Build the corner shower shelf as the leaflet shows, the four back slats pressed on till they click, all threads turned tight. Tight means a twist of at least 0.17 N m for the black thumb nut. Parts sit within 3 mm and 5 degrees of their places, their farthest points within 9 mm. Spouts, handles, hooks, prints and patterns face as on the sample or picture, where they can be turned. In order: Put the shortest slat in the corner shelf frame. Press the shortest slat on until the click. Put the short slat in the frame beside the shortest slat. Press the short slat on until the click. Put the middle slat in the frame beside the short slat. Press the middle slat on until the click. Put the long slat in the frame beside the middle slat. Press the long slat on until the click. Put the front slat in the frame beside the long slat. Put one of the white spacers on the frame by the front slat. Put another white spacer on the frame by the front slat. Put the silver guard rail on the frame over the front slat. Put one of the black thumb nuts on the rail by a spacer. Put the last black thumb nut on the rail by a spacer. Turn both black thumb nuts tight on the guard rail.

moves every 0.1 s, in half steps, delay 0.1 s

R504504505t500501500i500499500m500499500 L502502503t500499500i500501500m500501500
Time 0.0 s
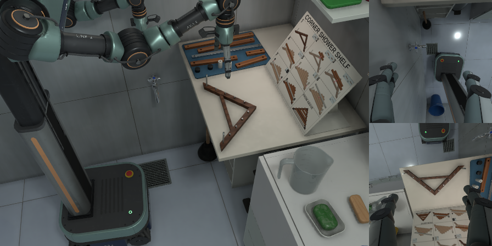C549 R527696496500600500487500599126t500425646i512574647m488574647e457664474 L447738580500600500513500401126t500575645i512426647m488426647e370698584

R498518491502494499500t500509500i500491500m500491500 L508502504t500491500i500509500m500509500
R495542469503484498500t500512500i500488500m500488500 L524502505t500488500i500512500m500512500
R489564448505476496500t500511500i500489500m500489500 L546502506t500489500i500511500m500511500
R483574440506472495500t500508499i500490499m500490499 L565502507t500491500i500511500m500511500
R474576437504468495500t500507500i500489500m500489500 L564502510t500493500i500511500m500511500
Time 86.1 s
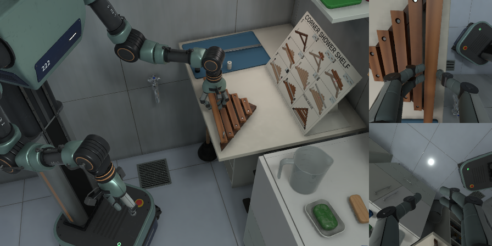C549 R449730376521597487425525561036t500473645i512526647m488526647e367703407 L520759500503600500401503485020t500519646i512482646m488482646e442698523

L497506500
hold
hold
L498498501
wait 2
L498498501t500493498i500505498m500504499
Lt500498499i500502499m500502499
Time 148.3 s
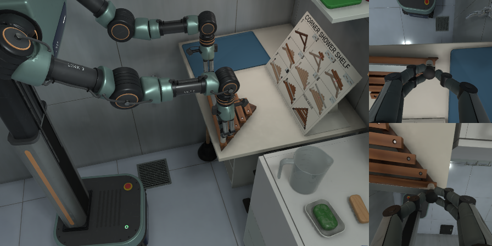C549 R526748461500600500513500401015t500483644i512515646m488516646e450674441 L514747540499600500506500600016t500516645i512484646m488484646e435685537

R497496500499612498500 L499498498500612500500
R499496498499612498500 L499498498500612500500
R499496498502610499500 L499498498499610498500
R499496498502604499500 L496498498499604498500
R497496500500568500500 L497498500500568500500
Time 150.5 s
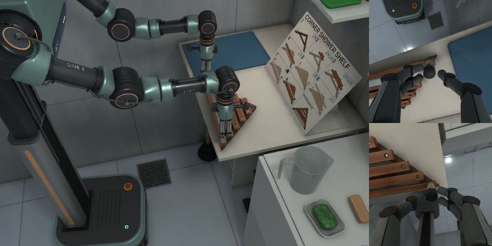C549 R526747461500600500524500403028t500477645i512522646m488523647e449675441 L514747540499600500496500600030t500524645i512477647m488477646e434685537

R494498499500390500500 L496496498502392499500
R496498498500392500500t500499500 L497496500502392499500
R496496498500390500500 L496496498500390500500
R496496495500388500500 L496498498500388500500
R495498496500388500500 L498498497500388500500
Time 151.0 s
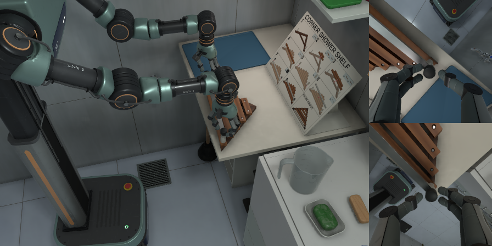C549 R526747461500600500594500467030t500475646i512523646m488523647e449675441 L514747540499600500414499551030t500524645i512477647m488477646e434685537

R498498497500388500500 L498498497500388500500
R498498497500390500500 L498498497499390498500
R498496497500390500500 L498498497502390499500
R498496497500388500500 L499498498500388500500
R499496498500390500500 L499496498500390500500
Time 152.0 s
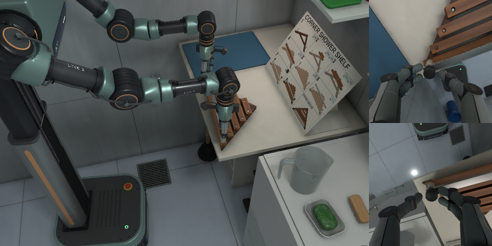C549 R526747460500600500489500599031t500475645i512523646m488523647e450675441 L514747539500600500491500400030t500524645i512477647m488477646e434685537

R497498500500388500500 L499498498500388500500
R497498500500388500500 L499498498500390500500
R498496501500390500500 L498498501500390500500
R498498501500388500500 L498498501500388500500
R498498501500394500500 L498498501500394500500
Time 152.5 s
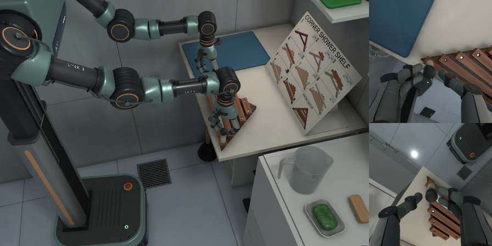C549 R527747460500600500410500543031t500475645i512523646m488523647e450674441 L515747540500600500580500440030t500524645i512477647m488477646e434685537

R497498500500432500500 L498498501500432500500
R497498500500470500500 L497498500500472500500
L497498500500492500500
hold
L497498500
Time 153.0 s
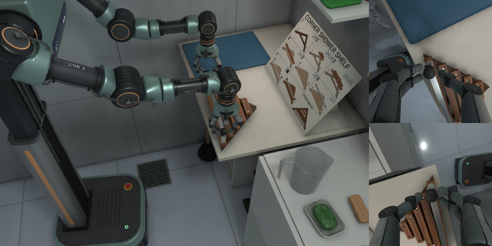C549 R527747460499600500400499502031t500475645i512523646m488523647e451673441 L515747540500600500598500478030t500524645i512477647m488477646e435685537

hold
Rt500504500i500496500m500496500 Lt500497500i500504500m500504500
R496498498502502499500t500512500i500489500m500488500 L496500498500502500500t500489500i500512500m500512500
R496498498502504499500t500512500i500489500 L496500498500504500500
R496498498500506500500t500504499i500497499m500496499 L496498498500508500500t500499500i500502500m500502500
R496496498499516498500t500507496i500495497m500495497 L497498500500516500500t500496498i500503498m500503498
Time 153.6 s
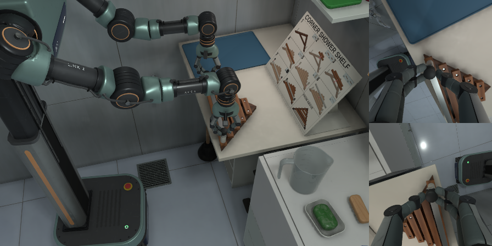C549 R527747460500600500400500505017t500482646i512517647m488517648e451674441 L514747540500600500597500475018t500518646i512484648m488484647e435685537

R496498498499552498500t500513493i500491495m500491495 L499498498500550500500t500489495i500507496m500507496
R496498498500588500500t500514494i500490496m500490496 L499498498499588498500t500486494i500510496m500509496
R496496498500606500500t500514494i500489496m500489496 L496496498499608498500
R495496496500612500500t500513495i500489497 L493496498502614499500t500487495i500511497m500510497
R495496496500612500500 L494496499502612499500
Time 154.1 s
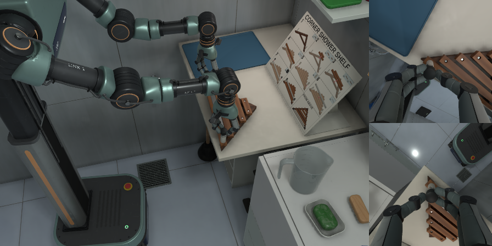C549 R527748460500600500430500572015t500483645i512516646m488516646e450674441 L514748539500600500554500416015t500517645i512485646m488485646e434685537

R495496496500612500500 L496496498500612500500
R494496499500612500500 L496496498500610500500i500510496
R494496499500614500500 L494496499500612500500
R494496499502614499500 L496496501499614498500
R494496499499610498500 L496496501497612500500
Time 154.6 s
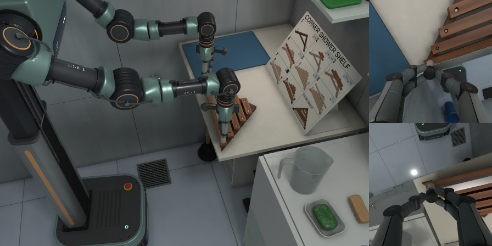C549 R526748460499600500525500597015t500483645i512516646m488516646e450675441 L514748539500600500457500410015t500517645i512485646m488485646e434686537

R494496499500612500500 L496496501500612500500
R496496501500610500500 L496496501500610500500
R494496499500612500500 L496496501500612500500t500491497i500506498m500506498
R496496501500612500500 L496496501500614500500
R496496501500610500500 L497496502500610500500t500489496i500507498m500507498
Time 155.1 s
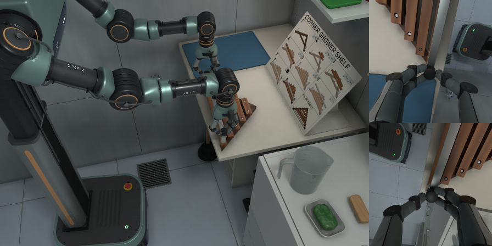C549 R526748460500600500595500531015t500483645i512516646m488516646e449675441 L514748540500600500401500489015t500517645i512485646m488485646e433686537

R496496501499614498500 L497496502500614500500i500508497
R496496501499614498500 L498496501500614500500t500487495i500509496m500508497
R497496500500612500500 L498496501500612500500t500486494i500511496m500510496
R497496500500612500500 L498496501500612500500
R497496500500614500500 L498496501500614500500
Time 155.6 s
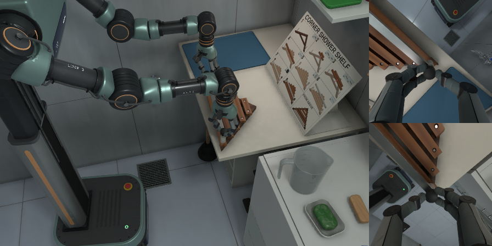C549 R526748461500600500576500435015t500483645i512516646m488516646e449675441 L514748540499600500439500579015t500517645i512485646m488485646e434685537

R497496500500614500500 L498496501500614500500
R497496500500612500500 L500496500500610500500
R499496498499610498500 L499496498500610500500
R499496498499610498500 L499496498502612499500
R499496498500612500500 L499496498502612499500
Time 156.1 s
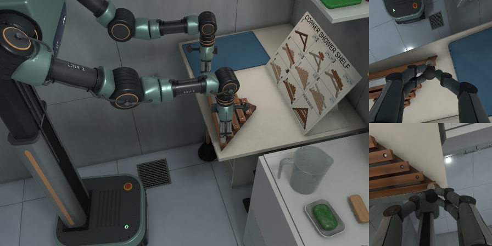C549 R526748461500600500484500401015t500483645i512516646m488516646e450674441 L514748540500600500535500594015t500516645i512485646m488485646e435685537

R499496498500614500500 L499496498500614500500
R498496497500610500500 L499496498500610500500
R498496497500604500500 L497496500500604500500
R496496498500566500500 L496496498500566500500
hold
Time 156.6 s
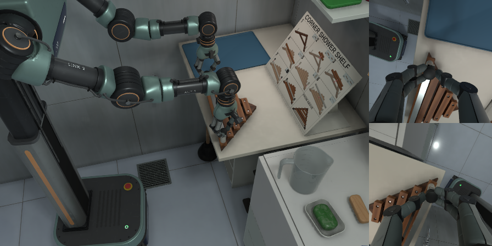C549 R527748461500600500413499451015t500483645i512516646m488516646e451674441 L515748540500600500595500531015t500517645i512485646m488485646e435685537

R496496498500504500500 L497496500
hold
hold
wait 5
R496494498500498500500t500507497i500495498m500495498 L497494500t500493497i500505498m500505498
R496494498500496500500t500501500i500499500m500499500 L497494500499496498500t500501500i500501500m500501500
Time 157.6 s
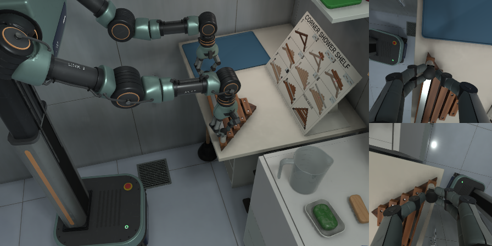C549 R527748460499600500412499452016t500483645i512516646m488516646e451673441 L515748540500600500595500530015t500517645i512485646m488485646e435685537

R496494498500490497500t500498500i500502500m500502500 L496494501499490498500t500502500i500498500m500499500
R494492499500478497500t500497500i500503500m500503500 L496494501502478499500t500502500i500497500m500497500
R494492499500444500500t500497500i500504500m500504500 L496492501503444500500t500503500i500496500m500496500
R494494499500410500500t500496500i500505500m500505500 L496492501500410500500t500505500i500494500m500494500
R494496499500394500500t500496500 L496496501500394500500t500505500
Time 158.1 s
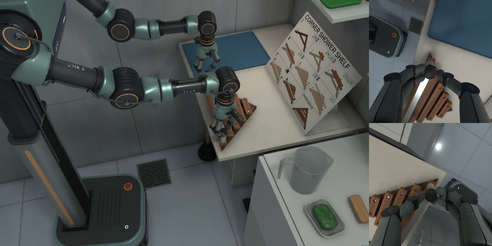C549 R527747460500600500438500421024t500479645i512520646m488520646e450674441 L514747540500600501576500565024t500521645i512481647m488480646e434685537

R494498502500392500500i500503500 L496498501500392500500t500503500
R494498502500390500500 L496498498500392500500
R494498499500388500500m500501500 L496498498500390500500
R494498499500390500500i500501500 L496498498500390500500
R496496498500390500500 L496498498499390498500
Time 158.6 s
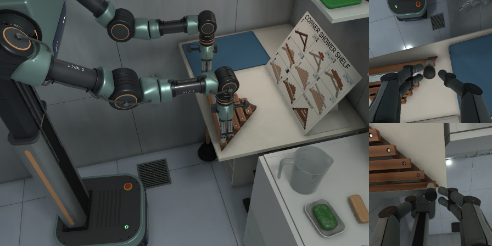C549 R526747461500600500533500406030t500476645i512523646m488523646e449675441 L514747540499600500487500599030t500524645i512477647m488477647e434685537

R496496498500390500500 L494498499500390500500
R495496496500392500500 L496498501500390500500
R495498496500392500500 L497496500500390500500
R496498498500388500500 L496496498500390500500
R496498498500388500500 L496498498500390500500
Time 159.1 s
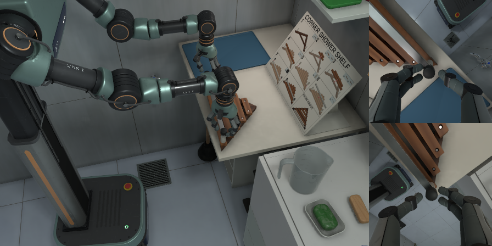C549 R526747460500600500597500477031t500476645i512523646m488523646e449676441 L514747540499600500409500542030t500524645i512477647m488477647e434685537

R498496497500390500500 L498498497500390500500
R498498497500390500500 L498498497500390500500
R498498497500390500500 L498498497500390500500
R498498497500390500500 L498498497500390500500
R499496498500390500500 L498498497500390500500
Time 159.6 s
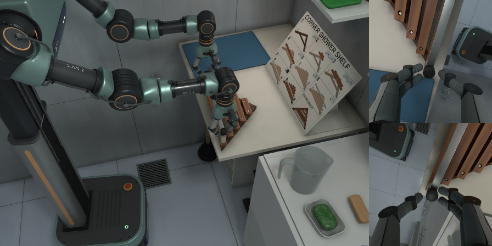C549 R526747460500600500572500570031t500476645i512523646m488523646e449675441 L514747540500600499416499446030t500524645i512477647m488477647e434686537

R499496498500388500500 L499498498500388500500
R499496498500390500500 L499498498500390500500
R499498498500388500500 L500496500500388500500
R497498500500388500500 L499496498500388500500
R497498500500390500500 L500498500500390500500
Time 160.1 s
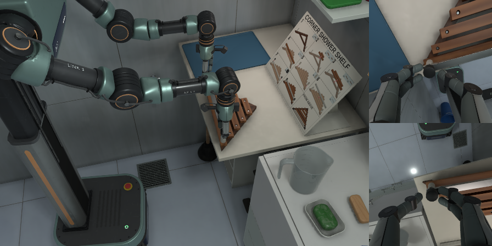C549 R526747460500600500479500598031t500476645i512523646m488523646e450675441 L514747539500600499501499400030t500524645i512477647m488477647e434685537

R497498500500388500500 L499498498501388502500
R497496500500390500500 L498496501501390502500
R497496500500390500500 L498496501502390499500
R498498501500392500500 L498498501502392499500
R497498502500398500500 L497500500500398500500
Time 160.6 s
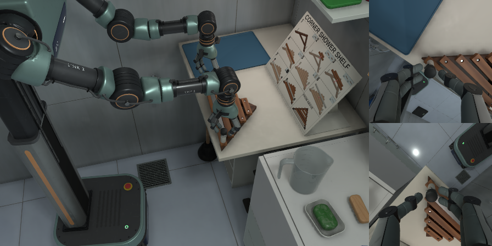C549 R527747460500600500406500534031t500476645i512523646m488523646e450674441 L514747540500600500585500448030t500524645i512477647m488477647e434685537

R496498501500430500500 L500498500500432500500
R497500500500468500500 L498498501500468500500
L497498500
hold
hold
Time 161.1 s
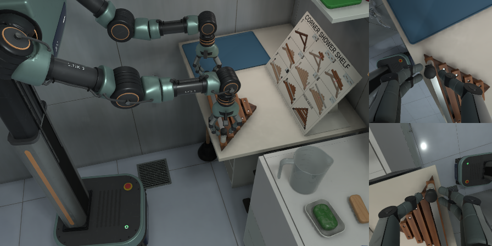C549 R527747460500600499400500503031t500476645i512523646m488523646e451674441 L515747540500600500597500477030t500524645i512477647m488477647e434685537

hold
hold
L496500498
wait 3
R496498498502502499500t500508500i500492500m500492500 L500498500500502500500t500492500i500509500m500508500
R496498498502504499500t500511500i500488500m500488500 L500498500500504500500t500488500i500512500m500512500
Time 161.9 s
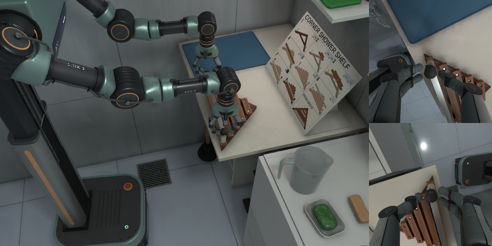C549 R527747460500600500400500503029t500477645i512523647m488522647e450674441 L515748540500600500597500477028t500523645i512478647m488478647e435685537

R496500498500506500500t500509500i500492500m500492500 L500498500500506500500t500494500i500505500m500505500
R497498500500516500500t500503499i500497499m500497499 L497498500500516500500t500496499i500503499m500503499
R496498498500550500500t500508496i500496498m500494497 L496498498499550498500t500492496i500507496m500505497
R496500498500588500500t500511494i500493496m500490495 L496500498499588498500t500488494i500510495m500508496
R496498498500606500500t500509496i500495498m500492497 L496498498500606500500t500491496i500508497m500506498
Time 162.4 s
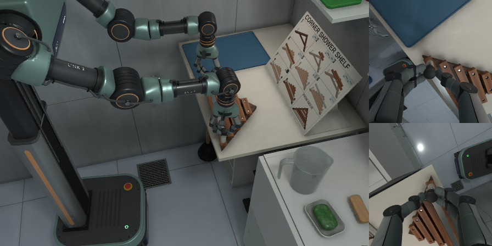C549 R527748460500600500407500538016t500483645i512515646m488517646e450674441 L515748539500600500583500444016t500517645i512484646m488484646e434685537

R496498498500612500500t500510497i500493498m500490497 L496496498502612499500t500490496i500509497m500507498
R494496499500610500500t500511497i500493498m500490497 L496496498500610500500i500508498
R493496498500614500500t500509497i500494498m500491497 L494498499500614500500
R494496499500612500500t500510496i500493498m500490497 L496496501500612500500t500489496i500510497m500508498
R494496499500612500500t500511495i500492497m500489496 L496496501499612498500t500490497i500509497m500507498
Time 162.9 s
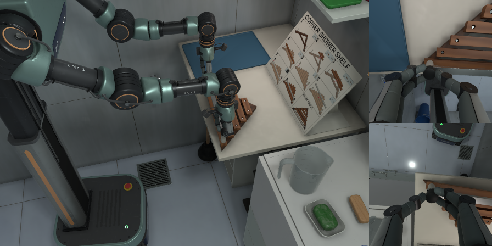C549 R526748460499600500484500599015t500484645i512515646m488517646e450675441 L514748539500600500495500400015t500517645i512484646m488485646e434685537

R494496499500610500500t500513495i500491497m500488496 L497496500500610500500t500489496i500510497m500507498
R494498499500610500500t500511495i500492497 L496496501500610500500i500509497
R494496499500612500500t500508497i500494498m500490497 L494496499500612500500t500490496i500508497m500506498
R494496499500612500500t500510496i500493497m500489496 L496498501500612500500
R494496499499612498500t500509497i500494498m500490497 L496498501500612500500t500489496i500509497m500507498
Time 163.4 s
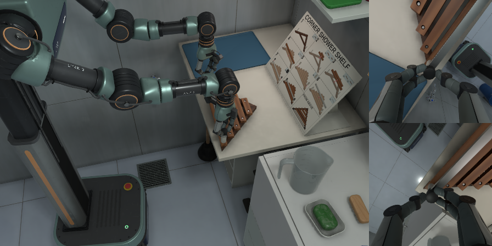C549 R526748460499600500576500565015t500484645i512515646m488517647e449675441 L514748540500600500412500452015t500517645i512484646m488485646e434685537

R496496498499610498500 L497496502500610500500t500488495i500510497m500508497
R497496500500612500500 L497496502500612500500t500486495i500511497m500509497
R497496500502610499500t500510496i500492497m500489496 L497496502500610500500t500486494i500512496
R497496500502612499500t500512495i500491497m500488496 L498498501500610500500
R497496500500612500500t500514494m500487495 L498498501500612500500
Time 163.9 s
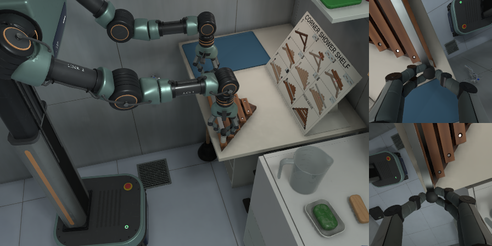C549 R526748460500600500595500470015t500484645i512515646m488517646e449676441 L514748540500600500413500549015t500516645i512484647m488485646e434685537

R497496500500612500500i500491497 L498496501500612500500
R499496498500612500500t500512495i500492497m500489496 L498496501500612500500
R499496498500612500500t500514494m500488495 L498496501500612500500
R499496498499612498500i500492497 L498496501500612500500t500489495i500510496m500508497
R497496500499612498500 L497496500502612499500t500487495i500512496m500509497
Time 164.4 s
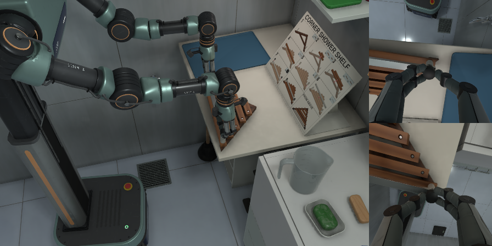C549 R526748461500600500524500403014t500484645i512514646m488516646e450675441 L514748540499600500496500600015t500516645i512484647m488485646e435685537

R497496500500612500500 L497496500502610499500m500510496
R499496498500612500500 L499496498500610500500t500489496i500511496m500509497
R498496497500614500500 L499496498500614500500t500491497i500509497m500507498
R498496497500610500500 L499496498500612500500t500489496i500510497
R498496497500606500500 L499498498500606500500t500491496i500509497
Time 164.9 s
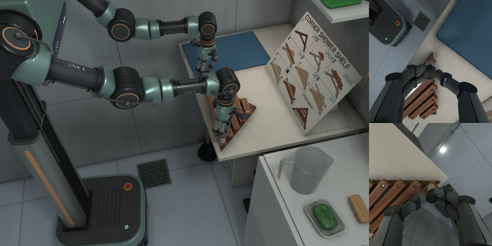C549 R527748460500600500430500429014t500484645i512514646m488517646e450674441 L515748540500600500583500556015t500516645i512484647m488485646e435685537

R496496498500566500500 L499498498500566500500
R497496500500524500500
R497496500
hold
hold
R496496498500498500500t500510496i500494498m500490497 L497496500t500493498i500507498m500505499
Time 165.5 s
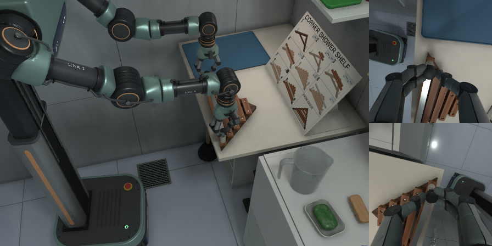C549 R527748460500600500412500452014t500484645i512514646m488517646e451673441 L515748540499600500595500530015t500517645i512484647m488485646e435684537

R494494499500496500500t500503499i500498499m500497499 L497496500499496498500t500498499i500502499m500502499
R494494499500490500500t500499500i500501500m500501500 L497494500499490498500t500501500i500499500m500499500
R496492501499478498500t500498500i500502500m500502500 L496494501502478499500t500502500i500498500m500498500
R496492501499444498500t500497500i500503500m500503500 L496494501502444499500t500503500i500497500m500497500
R496494501500410500500t500496500i500504500m500504500 L496494501500410500500t500504500i500496500m500496500
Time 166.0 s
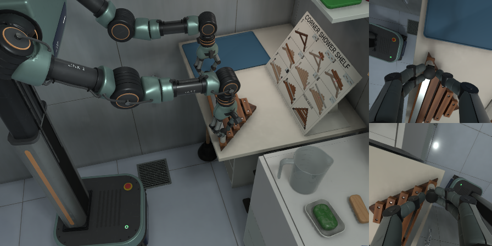C549 R527747460500600499424500435020t500481645i512517646m488519647e450674441 L515748540500600501587499549020t500519645i512482647m488482647e434685537

R494496499501392502500t500495500i500506500m500505500 L496494501500394500500t500506500i500494500m500494500
R494496499500390500500m500503500 L497496500500390500500t500504500m500495500
R494498499500390500500 L496498498500390500500i500497500
R494498499500390500500 L494498499500390500500
R494498499500388500500t500499500 L494498499500388500500
